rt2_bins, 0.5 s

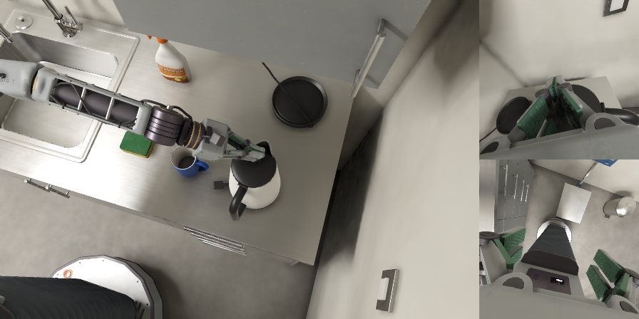R 353 24 1393, 0 0 -100, 0 -100 0, 112. L 589 672 1171, 86 14 -50, 16 -99 1, 0. Camera 689 384 2035, -14 29 -95, 95 30 -5

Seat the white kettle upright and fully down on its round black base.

0 127 127 128 128 128 128 0 74 77 122 128 128 102 180
